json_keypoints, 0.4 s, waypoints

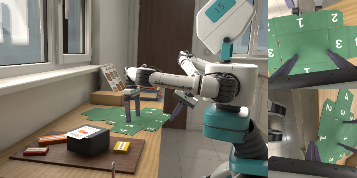R 323 -28 800, 47 4 -88, 88 7 47, 0. L 527 42 796, -9 -1 -100, -9 100 0, 128. Base. Camera -40 1168 1163, 45 -88 -16, -89 -46 3
{"right": {"points": [266.6, -33.1, 906.3, 313.8, -28.7, 795.6, 331.4, -27.3, 805.0]}, "left": {"points": [538.0, 43.4, 915.3, 520.3, 115.9, 795.8, 533.0, -31.1, 795.8]}, "base": [0.0, 0.0, 0.000]}

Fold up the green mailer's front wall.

{"right": {"points": [291.3, -39.5, 865.6, 338.2, -35.2, 754.8, 356.1, -33.8, 764.2]}, "left": {"points": [538.3, 44.8, 904.1, 519.4, 116.8, 784.4, 532.6, -30.6, 785.2]}, "base": [-0.5, 0.0, 0.000]}
